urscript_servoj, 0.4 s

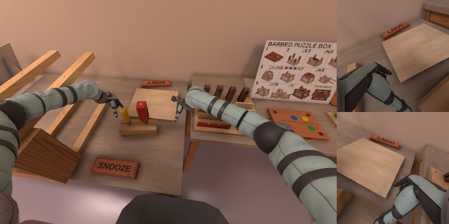R joints 69 18 -65 59 77 -66 86, 574 35 798, -31 39 -87, 93 -6 -36, 60, tips 13 -10 103, 13 88 104, 5 37 62. L joints 63 63 -80 63 123 -49 31, 564 357 795, -31 -39 -87, -93 -9 37, 60, tips 13 10 103, 13 -87 104, 5 -36 62. Torso joints 249. Base. Head 8 44. Camera 137 13 1368, 62 10 -78, 13 -99 -2
servoj([1.2028, 0.3176, -1.1342, 1.0281, 1.3437, -1.1512, 1.5027]) # right
rq_move(65) # right
set_thumb([0.013, -0.010, 0.103]) # right
set_index([0.013, 0.088, 0.104]) # right
set_middle([0.005, 0.037, 0.062]) # right
servoj([1.1072, 1.1002, -1.3928, 1.0975, 2.1473, -0.8581, 0.5359]) # left
rq_move(66) # left
set_thumb([0.013, 0.010, 0.103]) # left
set_index([0.013, -0.087, 0.104]) # left
set_middle([0.005, -0.036, 0.062]) # left
set_torso([0.249])
set_base([0.000, 0.000, 0.0000])
set_head([0.1358, 0.7746])

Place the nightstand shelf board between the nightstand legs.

servoj([1.1887, 0.3325, -1.1394, 1.0613, 1.3303, -1.1518, 1.5221]) # right
rq_move(66) # right
set_thumb([0.013, -0.010, 0.104]) # right
set_index([0.013, 0.089, 0.104]) # right
set_index([0.013, -0.089, 0.104]) # left
set_middle([0.005, -0.037, 0.062]) # left
